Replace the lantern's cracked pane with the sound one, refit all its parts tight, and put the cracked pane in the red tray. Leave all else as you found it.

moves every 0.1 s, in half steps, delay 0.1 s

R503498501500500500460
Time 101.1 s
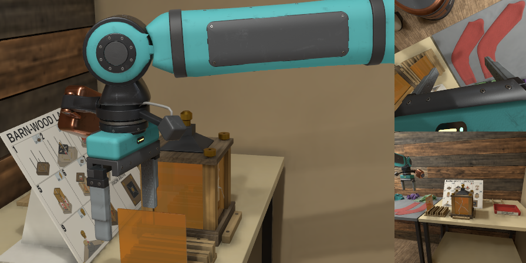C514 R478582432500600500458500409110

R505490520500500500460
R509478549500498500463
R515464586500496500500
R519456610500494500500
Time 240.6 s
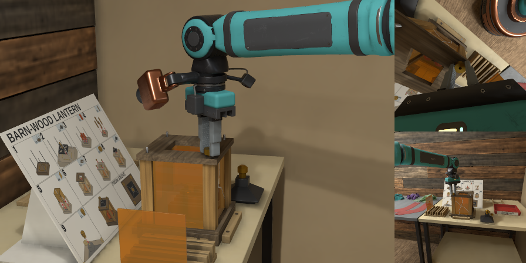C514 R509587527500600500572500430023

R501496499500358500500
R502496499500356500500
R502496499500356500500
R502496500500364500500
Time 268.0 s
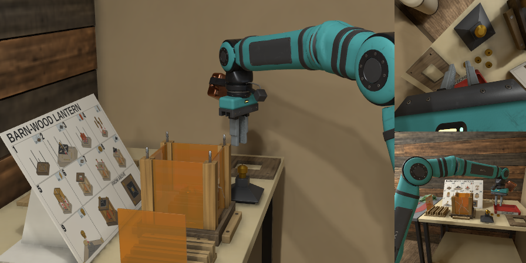C514 R530604610501600501431501428024

R470432378499556501500
R471434377499558502500
R471436376500558500500
R472438374500556500500
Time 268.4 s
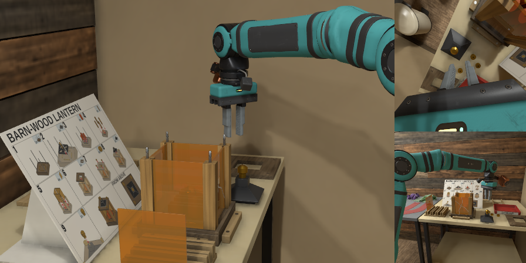C514 R524592587500600500409500458024

R471442373500556500500
R469446372500556500500
R470450370500556500500
R470458369500556500500
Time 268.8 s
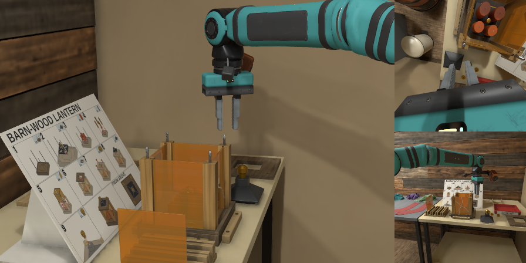C514 R519583566500600501401500490024

R471470373500554502500
R472486382498550502500
R479506411498540502500
R487522441498530500500
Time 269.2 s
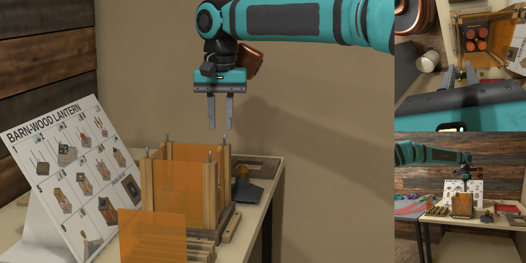C514 R515580547500600501402500519024

R494522473
R499512488
R501502496500502500500
hold
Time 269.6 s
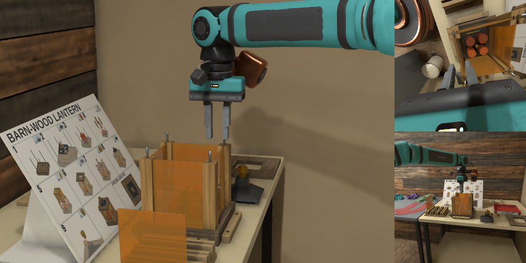C514 R514583544500600500403500526024

R501498498
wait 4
R501520498
R499540498
R500552500
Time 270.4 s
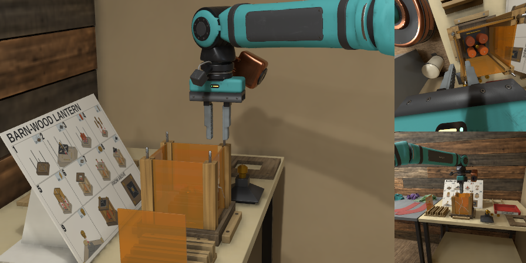C514 R514584544500600501403500526024

R500548500
R501542498
R501534498
R501524498
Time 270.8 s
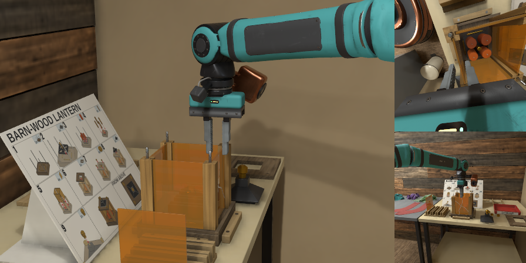C514 R514593544500600500403500526024

R501510498500500500500
hold
hold
R501498498500500500476
